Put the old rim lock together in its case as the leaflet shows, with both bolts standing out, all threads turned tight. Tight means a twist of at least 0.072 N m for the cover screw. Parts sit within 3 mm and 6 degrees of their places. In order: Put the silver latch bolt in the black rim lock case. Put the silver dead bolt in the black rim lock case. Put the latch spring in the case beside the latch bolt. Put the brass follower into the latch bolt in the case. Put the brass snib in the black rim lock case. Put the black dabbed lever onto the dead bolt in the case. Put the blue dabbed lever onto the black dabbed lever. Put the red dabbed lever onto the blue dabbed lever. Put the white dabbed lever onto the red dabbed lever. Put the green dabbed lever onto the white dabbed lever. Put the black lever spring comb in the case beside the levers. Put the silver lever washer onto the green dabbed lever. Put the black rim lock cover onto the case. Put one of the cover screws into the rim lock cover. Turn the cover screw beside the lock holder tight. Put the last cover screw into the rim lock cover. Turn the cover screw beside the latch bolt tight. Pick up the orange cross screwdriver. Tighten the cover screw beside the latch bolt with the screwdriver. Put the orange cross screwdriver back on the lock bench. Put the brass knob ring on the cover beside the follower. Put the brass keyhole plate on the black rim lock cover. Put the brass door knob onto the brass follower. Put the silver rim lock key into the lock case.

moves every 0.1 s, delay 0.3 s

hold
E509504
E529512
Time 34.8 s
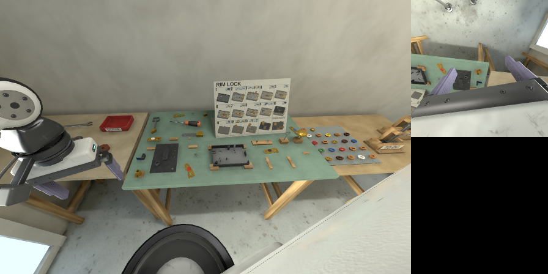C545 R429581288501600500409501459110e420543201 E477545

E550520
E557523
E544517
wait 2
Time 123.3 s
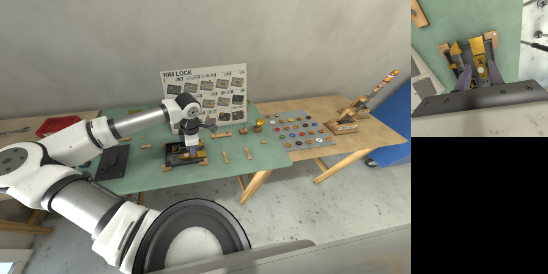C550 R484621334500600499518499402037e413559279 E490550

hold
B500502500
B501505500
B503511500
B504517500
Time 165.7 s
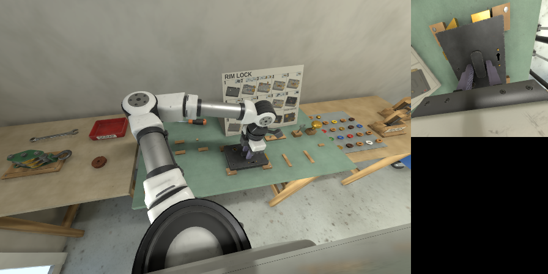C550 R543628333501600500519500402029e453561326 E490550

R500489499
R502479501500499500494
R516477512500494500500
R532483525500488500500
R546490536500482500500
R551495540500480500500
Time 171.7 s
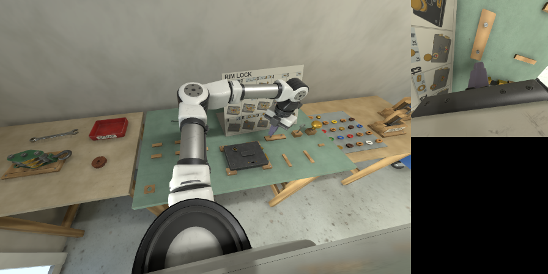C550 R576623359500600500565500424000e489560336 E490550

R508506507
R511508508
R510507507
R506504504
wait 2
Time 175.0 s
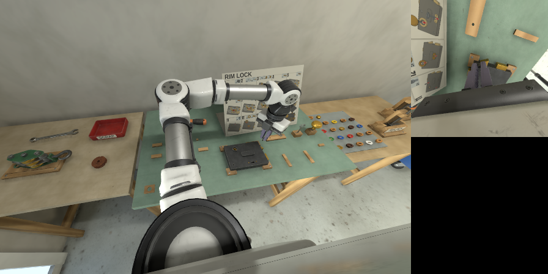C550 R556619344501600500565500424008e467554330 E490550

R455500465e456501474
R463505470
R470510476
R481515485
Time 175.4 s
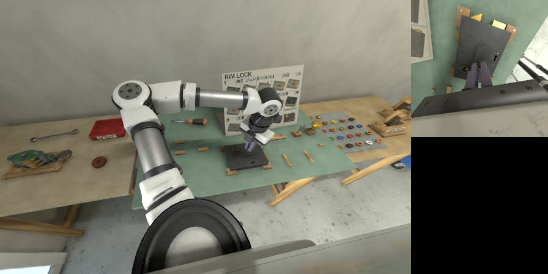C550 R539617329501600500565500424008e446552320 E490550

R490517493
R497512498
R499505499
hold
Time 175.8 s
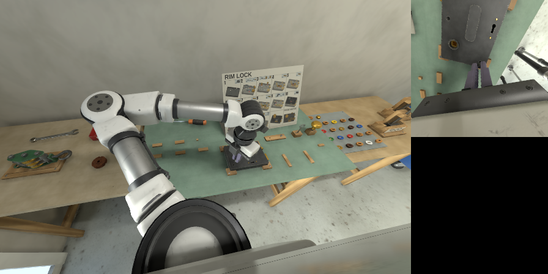C550 R528621321501600500565499424008e438555314 E490550

hold
hold
R501502501500499501500
R501504501
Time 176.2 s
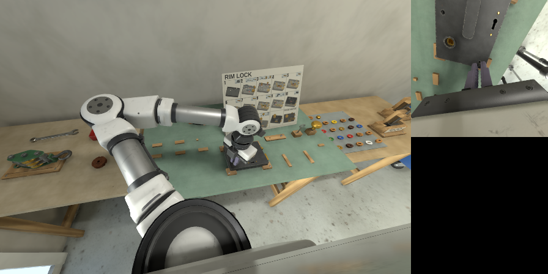C550 R528624320501600499565499424008e438556314 E490550

R500505501
R500505500
R500504500
R500504500
hold
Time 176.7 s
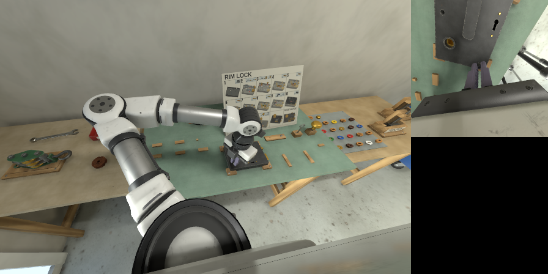C550 R528625320500600499566500425008e438556315 E490550

hold
hold
R500503500
R500506500500504500500
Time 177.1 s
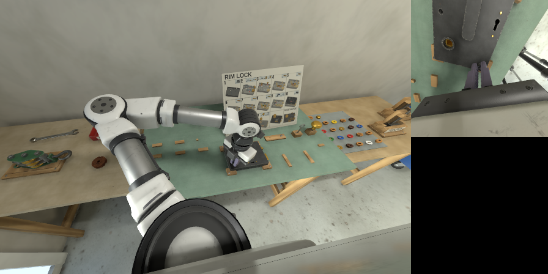C550 R528626320500600499566500425008e438556315 E490550

R500505500500522500500
R500503501501543500500
R500503501501556500500
R500503501501559500500
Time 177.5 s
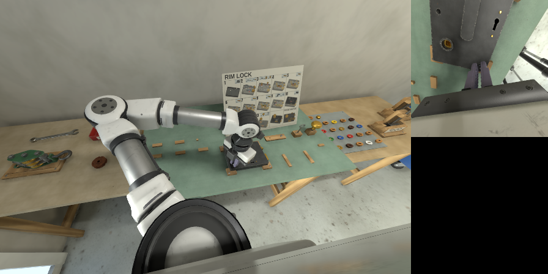C550 R528627321500600499557499418008e438557315 E490550

R500503501500559500500
R500503501500559501500e499511502
R500503502501559500500
R500503502501559500500
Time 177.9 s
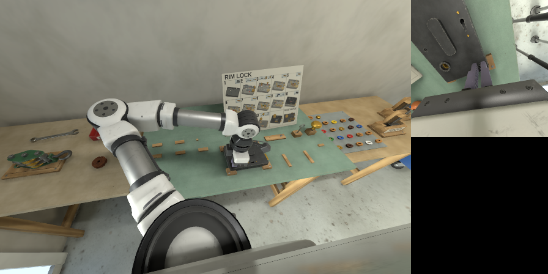C550 R528627320500600500483500401008e438560315 E490550

R500503502501559500500
R500503502501559500500
R500503502501559500500
R500503502501559500500
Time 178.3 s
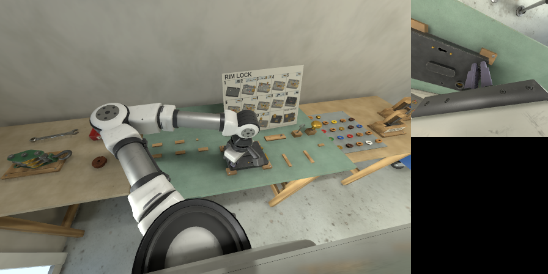C550 R528627320501600499417500444008e437564316 E490550

R500503502501559500500e501510501
R501503502501559500500
R501503502501559500500
R501503502501560500500
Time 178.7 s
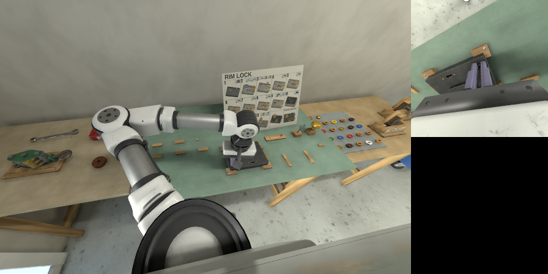C550 R528627320501600499402501521008e437566316 E490550

R501503502501560500500
R501503502501556500500e500510501
R501503502500536500500
R501503502500515500500
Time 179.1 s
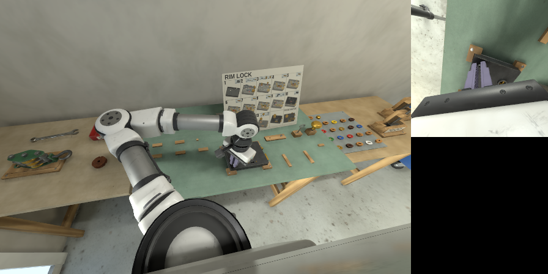C550 R528627320500600499457501590008e437569316 E490550

hold
hold
R501503502501501499510
R501503502501501499506
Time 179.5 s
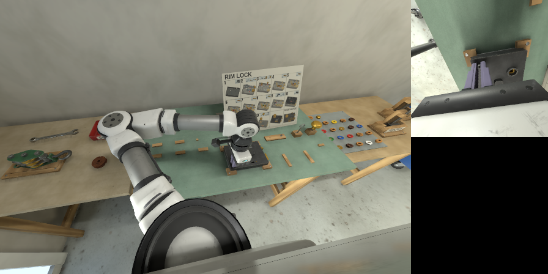C550 R528627320500600499478501598008e437570316 E490550

hold
hold
hold
hold
R500499499500496500500
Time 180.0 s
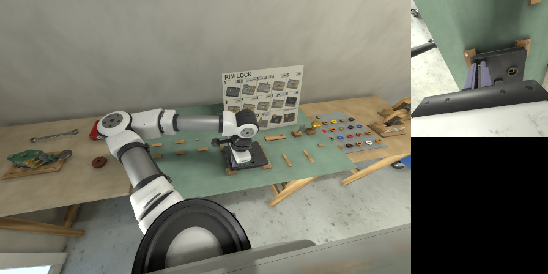C550 R528628321501600499479501598016e437571316 E490550

R500499500500475500500
R501500500500453500500
R500500500500440500500
R500500500499438500500
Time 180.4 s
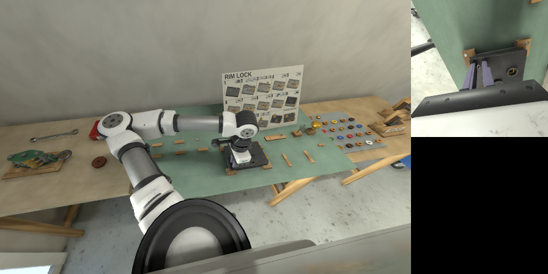C550 R528628320501600499474501597014e437570316 E490550

R500500500499438500500
R500500500500438500500
R500500500500437500500e501495500
R500500500500437499500
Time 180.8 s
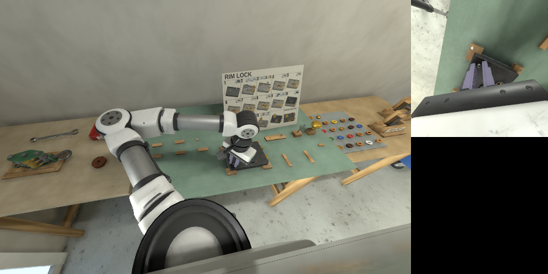C550 R528628321501600499412501548014e437567316 E490550

R500500500500438499500
R500500500500438500500
R500500500499438500500
R500500500500438500500
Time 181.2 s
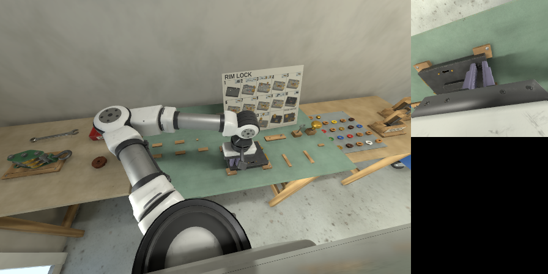C550 R528628321501600500406501465014e437565316 E490550

R500500500500438499500
R500499500500438499500
R500500500500437500500e501494500
R500500500500437500500
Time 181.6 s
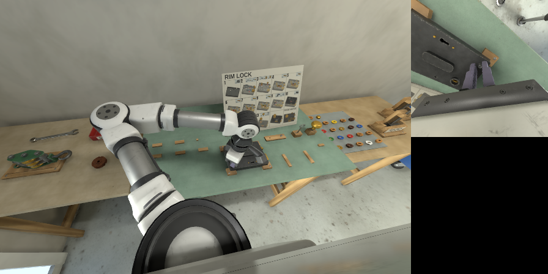C550 R528628321500600500465500406014e438561315 E490550

R500500500500438500500
R500499500500438499500
R500500500500438499500
R500500500500438499500
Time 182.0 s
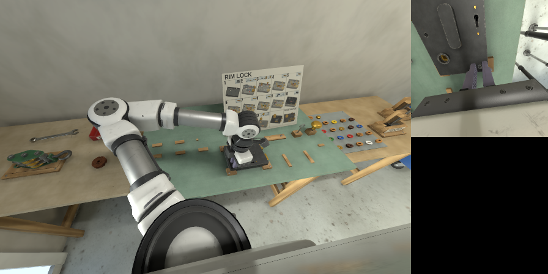C550 R528628321500600500558500419014e438557315 E490550

R500500500499438500500
R500500499499437500500
R500500500500437500500e502489498
R500500500500438500500
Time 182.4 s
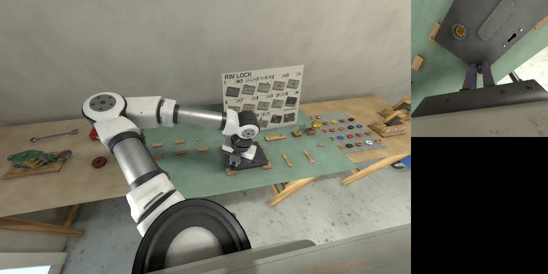C550 R528628321500600499600500491014e439553314 E490550

R500500500500438500500
R500500500500442500487
R501500500500462500500
R500500500500484500500
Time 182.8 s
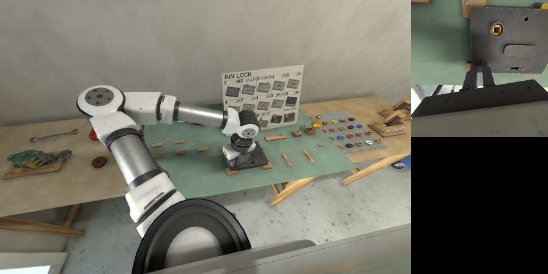C550 R528627321500600499579501562014e440548313 E490550

hold
R501500501500504499500
R501499501500524500500
R501499501500546500500
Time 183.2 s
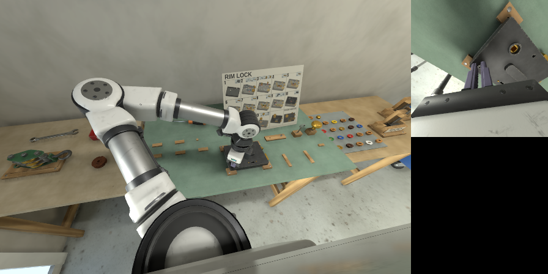C550 R528628320500600499544501590008e441545313 E490550

R501500501501560500500e495515503
R501500501501563499500
R501500501500564499500
R501500501500563500500
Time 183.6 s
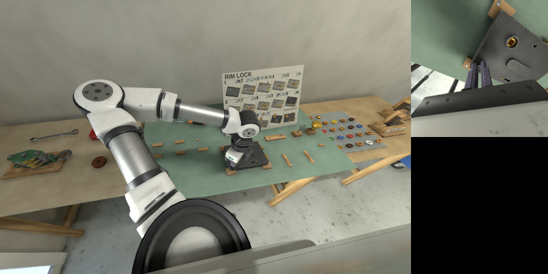C550 R528628320499600499582501557008e440548314 E490550

R501500502500563500500
R501500502501563500500
R501500502501564499500e496515501
R501500502501564499500
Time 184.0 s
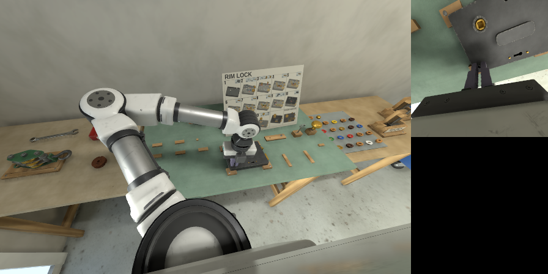C550 R528628320499600499599501485008e439553315 E490550

R501500502500563500500
R501499502500563500500
R501500502501563500500
R501500502501563499500
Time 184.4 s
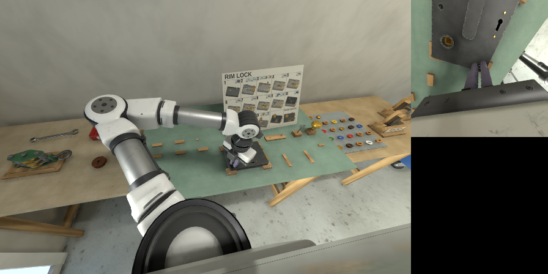C550 R528628320499600499543500410008e439558315 E490550

R501500501501563499500
R501499501500563500500e497513501
R501500501500564500500
R501500501500564500500
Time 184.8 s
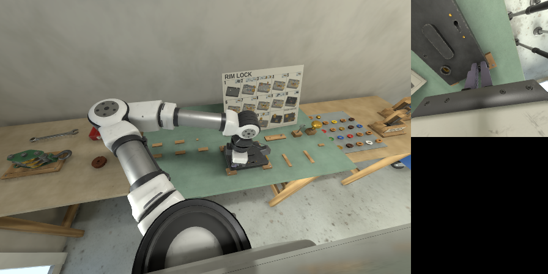C550 R528628320500600500460500408008e438561315 E490550

R501500501501563500500
R501499501501563500500
R501500501500563500500
R501500501500563500500
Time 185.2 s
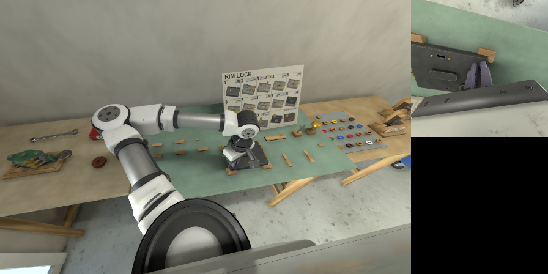C550 R528628320500600499408500461008e438565316 E490550

R500500501500563500500
R500499501500563499500
R500499501500563499500
R500500501501559500500
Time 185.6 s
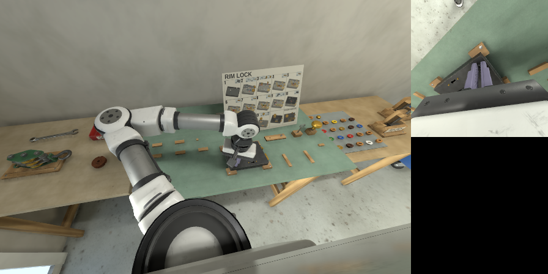C550 R528628320500600499410500544008e438567316 E490550

R500500501501539500500
hold
hold
R500500501501500500500
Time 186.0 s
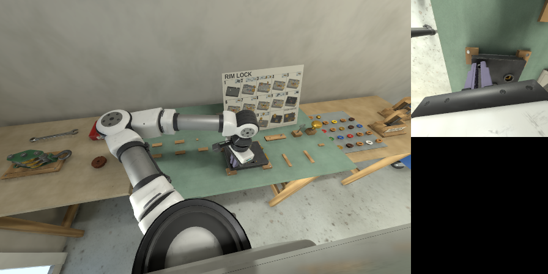C550 R528628320500600499472501596008e437570316 E490550

hold
R500500501500500500510
R500500501500500500506
hold
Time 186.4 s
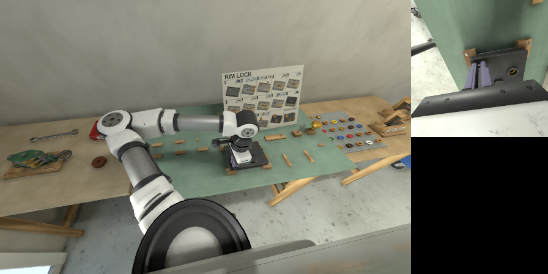C550 R528628320500600499478501598008e437570316 E490550

hold
hold
hold
R500500500500486500500
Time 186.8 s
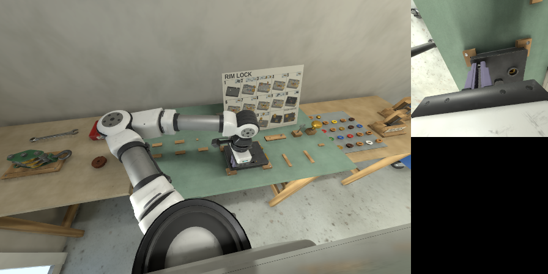C550 R528627320501600499478501598012e437570316 E490550

R500500500500463500500e500499500
R500500500500445500500
R500500500500439500500
R500499500500438500500
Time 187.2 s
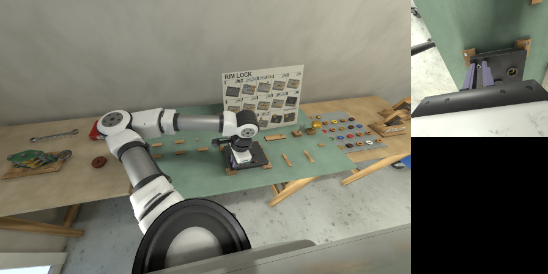C550 R528628321500600499458501591014e437569316 E490550

R500500500500438499500e500496499
R500500500500437499500
R500500500499437499500
R500500500499438500500
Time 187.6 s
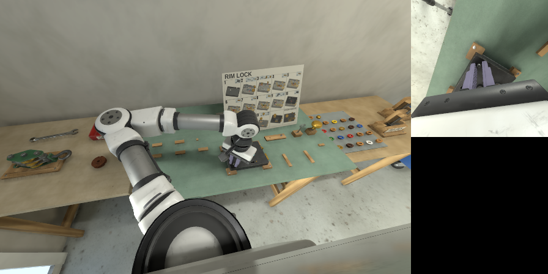C550 R528627321500600500408500538014e437567316 E490550

R500500500500438500500
R500500500500438500500
R500500500500438499500e501495499
R500500500500438499500
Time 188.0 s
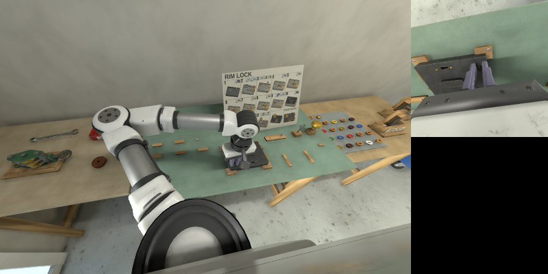C550 R528628321500600500411500455014e438564316 E490550

R500500500500437500500
R500500500499437500500
R500500500500438500500
R500500500500438499500
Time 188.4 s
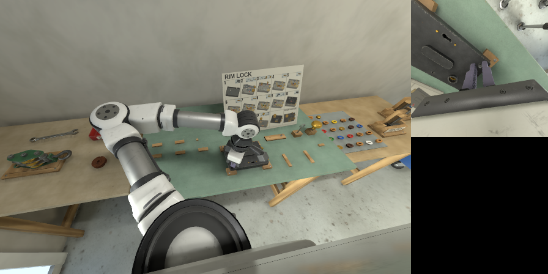C550 R528628321500600500476500403014e438561315 E490550

R500500500500438499500e500493498
R500500500500438500500
R500500500500438500500
R501500500500438500500
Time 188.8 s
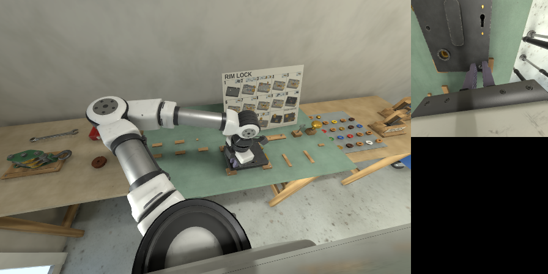C550 R528628321500600500558500419014e438557315 E490550

R500500499500437499500
R500500500500437499500e502492498
R500500500500438500500
R500500500499438500500
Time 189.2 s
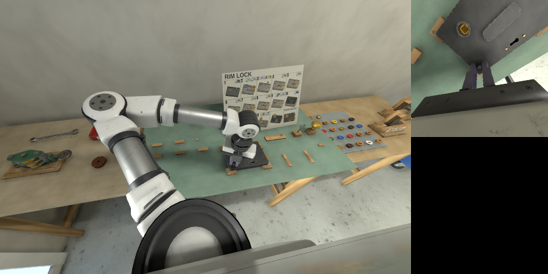C550 R528628321500600500600500491014e439552314 E490550

R500500500499438500500
R500500500500450500487
R500500500500473500500
hold
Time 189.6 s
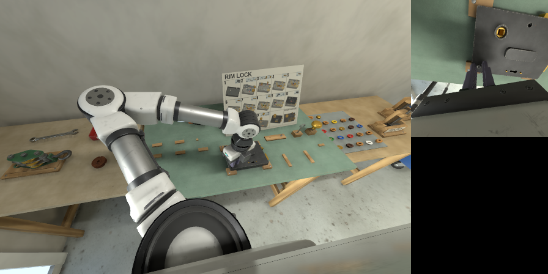C550 R528628320500600499571501570014e440548313 E490550

R500500500
hold
hold
R501500501501513500500
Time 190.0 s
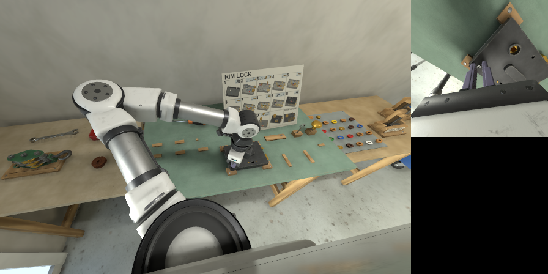C550 R528628320500600499543501590009e441546313 E490550

R501500501501536500500
R501500501500555500500
R501500501500562499500e497518503
R501500501500563499500
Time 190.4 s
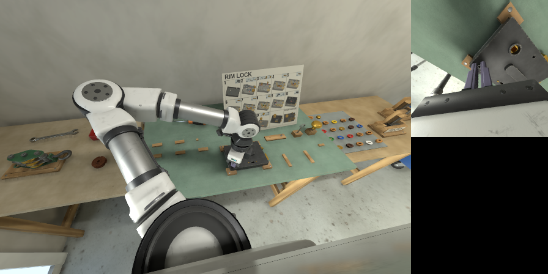C550 R528628320499600499560501580008e441547313 E490550

R501500502501563499500
R501500502501564500500
R501500502501564500500
R501500502500563500500
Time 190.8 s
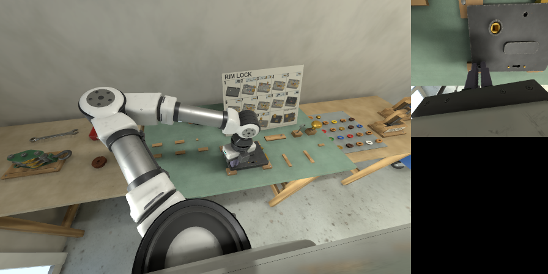C550 R528628320500600499598501518008e439553314 E490550

R501500502500563499500
R501500502500563499500
R501500502501563499500
R501500502501563500500e498514502
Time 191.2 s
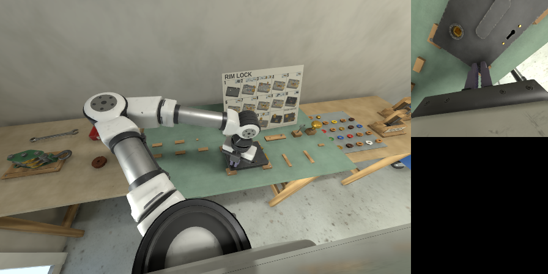C550 R528628320499600499578500437008e439557315 E490550

R501500502501564500500
R501500502501564500500
R501500501501563499500
R501500501500563499500
